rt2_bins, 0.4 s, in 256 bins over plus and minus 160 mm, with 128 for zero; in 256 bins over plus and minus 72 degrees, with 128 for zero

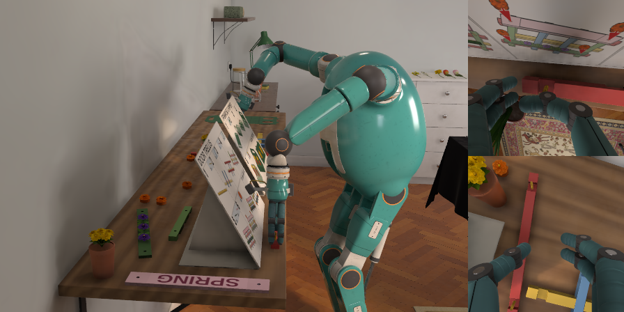R 446 -295 113, 42 -6 -91, 6 -99 9, 39, tips 0 -29 145, 12 27 147, -12 27 147. L 476 608 26, 4 17 -98, -25 -95 -18, 9, tips 0 -19 118, 12 -46 147, -12 -45 147. Base. Camera 795 1823 582, -16 -95 -27, -99 17 1

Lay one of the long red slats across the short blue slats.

0 128 128 128 128 128 128 176 128 128 128 128 128 128 128 128 128 124 113 119 128 128 128 235 128 129 125 128 128 128 128 128 128 128 128 128
